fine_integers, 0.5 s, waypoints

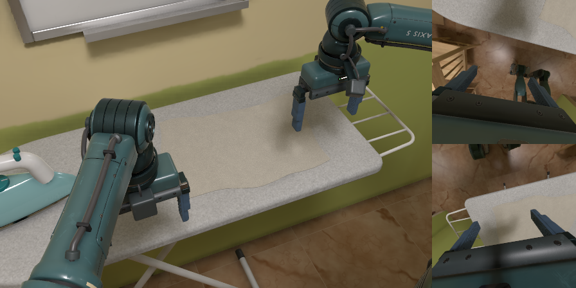R 480 -4 1049, 0 0 -100, 0 100 0, 110. L 366 378 1054, 0 0 -100, 0 -100 0, 110. Camera -25 406 1621, 65 -24 -72, -36 -93 -2
48001,-379,104879,7,31414,7,11000,36590,37832,105428,-31414,-7,1,11000

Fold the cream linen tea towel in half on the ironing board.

48870,-1455,103031,1901,31339,0,6188,40967,35285,103343,-31388,-1642,-18,6178
